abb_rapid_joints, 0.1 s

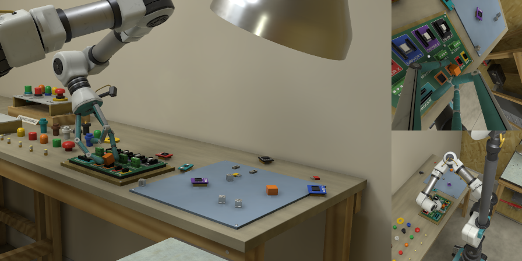R joints 114 20 -122 113 -84 99 59, 390 -177 44, -1 -62 -78, -88 -36 30, 53, tips 0 -27 200, -38 -22 123, -23 13 199. Torso joints 282. Base. Camera -448 -1244 418, 72 66 -22, 67 -74 2
MoveAbsJ [113.9,19.8,-121.5,113.4,-84.2,99.2,59.4], vmax, fine, tool0;
g_MoveTo 52.7;
Set_thumb [0.0,-27.4,199.7];
Set_index [-38.2,-22.2,122.8];
Set_middle [-23.5,12.9,199.3];
Set_torso [281.9];
Set_base [0.0,0.0,0.0];

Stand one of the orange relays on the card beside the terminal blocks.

MoveAbsJ [114.5,21.0,-120.9,114.0,-83.8,98.9,59.1], vmax, fine, tool0;
g_MoveTo 52.5;
Set_thumb [0.0,-26.4,199.8];
Set_index [-37.7,-22.2,123.1];
Set_middle [-23.1,12.9,199.2];
Set_base [0.0,-0.2,0.0];
